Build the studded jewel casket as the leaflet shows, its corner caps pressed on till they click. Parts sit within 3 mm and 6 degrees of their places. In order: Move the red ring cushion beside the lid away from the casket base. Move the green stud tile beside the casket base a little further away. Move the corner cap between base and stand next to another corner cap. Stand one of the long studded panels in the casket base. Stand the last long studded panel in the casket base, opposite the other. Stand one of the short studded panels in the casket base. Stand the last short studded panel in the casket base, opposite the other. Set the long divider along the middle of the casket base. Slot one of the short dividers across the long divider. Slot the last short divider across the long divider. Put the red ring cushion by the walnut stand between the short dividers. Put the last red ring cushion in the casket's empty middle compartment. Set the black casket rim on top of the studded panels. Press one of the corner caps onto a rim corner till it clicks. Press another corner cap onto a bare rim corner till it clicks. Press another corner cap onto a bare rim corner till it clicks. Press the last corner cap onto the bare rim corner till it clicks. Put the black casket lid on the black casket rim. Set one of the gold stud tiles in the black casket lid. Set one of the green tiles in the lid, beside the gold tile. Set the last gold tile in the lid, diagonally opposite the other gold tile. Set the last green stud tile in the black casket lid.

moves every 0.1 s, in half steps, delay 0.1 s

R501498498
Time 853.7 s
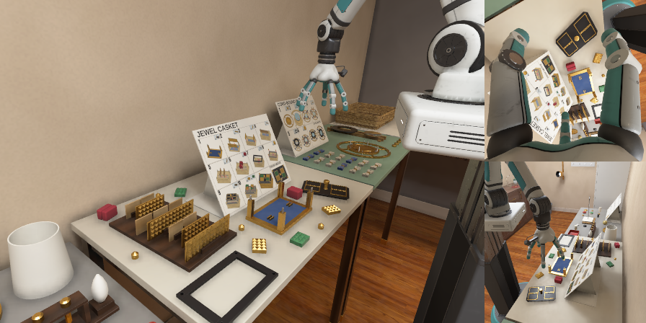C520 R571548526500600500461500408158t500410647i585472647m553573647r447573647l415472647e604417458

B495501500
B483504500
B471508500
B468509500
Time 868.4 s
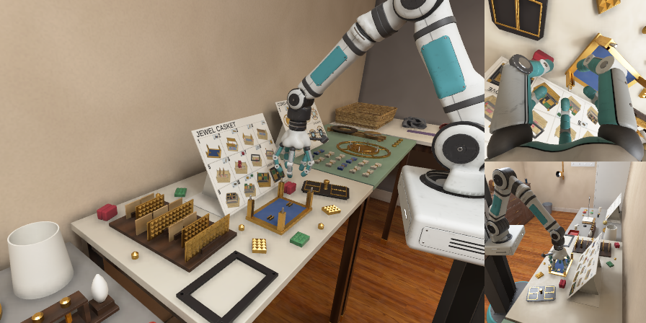C520 R547600490500600501408501461070t500457647i541487647m525535647r475534646l459487647e602468443

R499494369497572501500
R499496369497572501500
R498498371498572499500
R497500373500570500500
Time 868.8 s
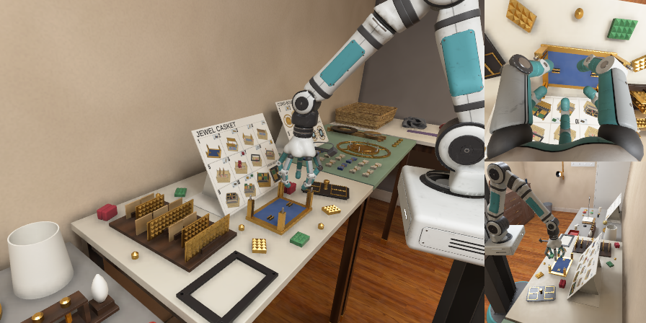C520 R546599466500600501400500506070t500457647i541487647m525535647r475534646l459487647e608463430

R498504375499568502500
R499524385497564501500
R498548399497556501500
R498572428497540501500
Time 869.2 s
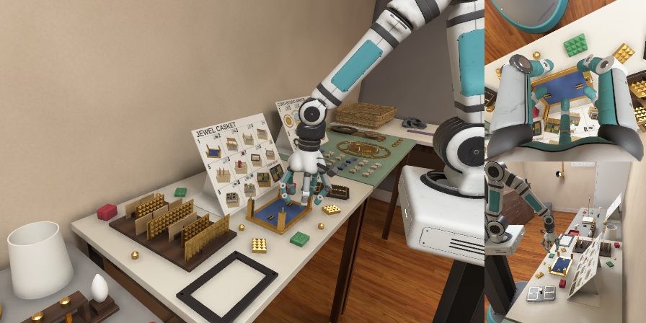C520 R546604441500600501413500550070t500457647i541487647m525535647r475534646l459487647e607463424

R500584459497524501500
R501572482497512501500
R501548494
R503522499
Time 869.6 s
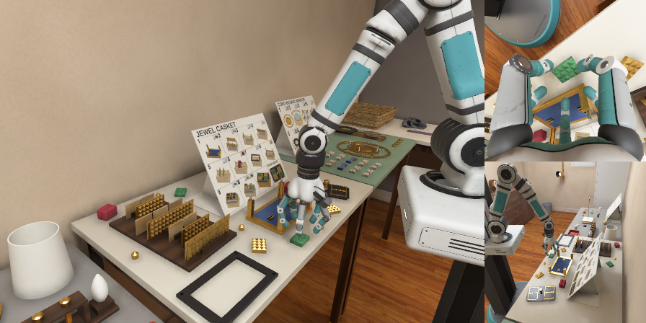C520 R545619436501600501420500560070t500457647i541487647m525535647r475534646l459487647e594468425

hold
hold
R502500501
hold
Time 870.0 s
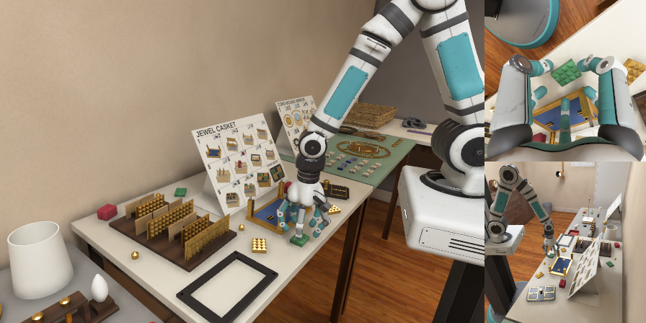C520 R545620436500600500420500560070t500457647i541487647m525535647r475534646l459487647e593468425

hold
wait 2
R504508502
R504520502
R504538502500502500500
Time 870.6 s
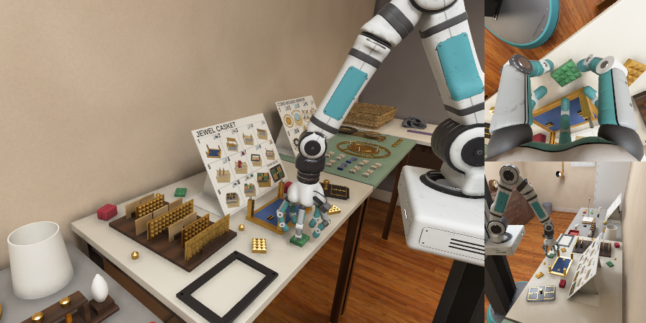C520 R546622436500600500420500560070t500457647i541487647m525535647r475534646l459487647e591469426

R502548501
R502542501
R504526502
R506528501i501500501
